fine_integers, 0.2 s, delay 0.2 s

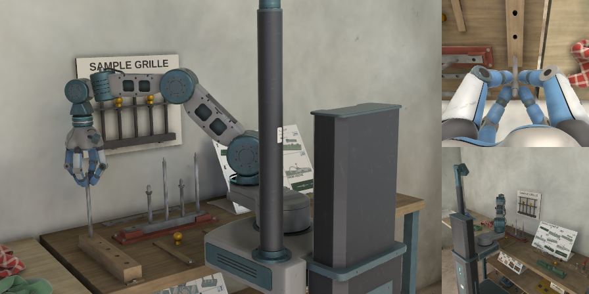R 578 286 217, 0 0 -100, 77 64 0, 19, tips 0 -19 157, 20 0 157, 0 19 157, -18 0 157. Base. Camera -860 964 600, 76 -63 -19, -64 -77 -2
57754,28564,21745,-13370,-28424,-13,1886,0,-1875,15718,1978,0,15713,0,1911,15727,-1812,0,15749,0,0,0

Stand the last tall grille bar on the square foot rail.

57753,28560,21753,-13369,-28424,-13,0,0,-1002,15726,1236,0,15720,0,1000,15738,-885,0,15761,-5,1,-1
